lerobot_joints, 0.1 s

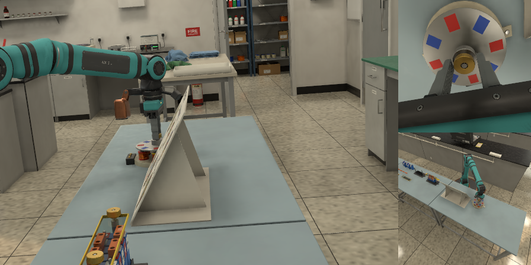R joints -39 13 89 0 77 -128, 628 464 91, 0 0 -100, -21 -98 0, 39. Base. Camera 592 -1239 488, 10 97 -23, 99 -12 -8
{"j1.pos": -39.3, "j2.pos": 13.4, "j3.pos": 88.6, "j4.pos": 0.0, "j5.pos": 77.5, "j6.pos": -128.4, "grip.pos": 35, "forward.pos": 0.0, "left.pos": 0.0, "turn_left.pos": 0.0}

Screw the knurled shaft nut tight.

{"j1.pos": -39.2, "j2.pos": 13.5, "j3.pos": 88.5, "j4.pos": 0.2, "j5.pos": 77.6, "j6.pos": -156.4, "grip.pos": 35, "forward.pos": 0.0, "left.pos": 0.0, "turn_left.pos": 0.0}
